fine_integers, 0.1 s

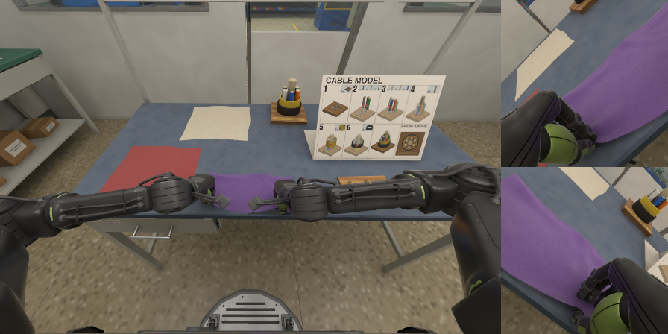R 391 -90 817, 0 0 -100, 100 7 0, 18, tips 15 32 123, 21 64 124, 4 66 125, -13 63 122, -28 65 109. L 412 129 817, 3 0 -100, -98 18 -3, 0, tips 15 -40 125, 22 -47 125, 5 -50 125, -13 -47 122, -28 -49 109. Base. Head 0 48. Camera 100 0 1321, 67 0 -74, 0 -100 0
39119,-8984,81690,21425,22970,-13,1769,1548,3217,12282,2108,6367,12442,434,6605,12469,-1261,6307,12189,-2801,6509,10912,41191,12853,81706,-19977,23933,-341,0,1452,-3987,12512,2191,-4712,12460,496,-4970,12539,-1268,-4738,12176,-2758,-4910,10934,0,0,0,11,8370

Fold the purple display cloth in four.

39327,-8969,81693,21421,22973,-8,0,1702,4893,11718,2011,5468,12208,434,6048,12314,-1260,6213,12184,-2785,6416,10906,41197,12857,81568,-19984,23936,-330,0,1725,-6623,11373,1926,-3468,11900,501,-4219,12152,-1268,-4795,12175,-2773,-4973,10933,-5,-5,1,20,8369
